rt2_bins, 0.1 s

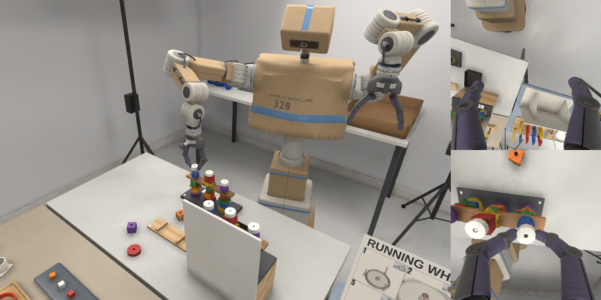R 376 -359 961, 0 0 -100, -27 -96 0, 23, tips 0 -20 145, 0 19 146. L 376 250 1237, 3 0 -100, -1 100 0, 126, tips 0 75 146, 0 -74 147. Base. Camera 1353 46 1630, -84 -24 -49, -28 96 1

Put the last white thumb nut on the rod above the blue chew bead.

0 128 128 128 128 128 128 239 128 128 128 128 128 128 128 128 128 128 128 128 0 128 128 128 128 128 128 128 128 128
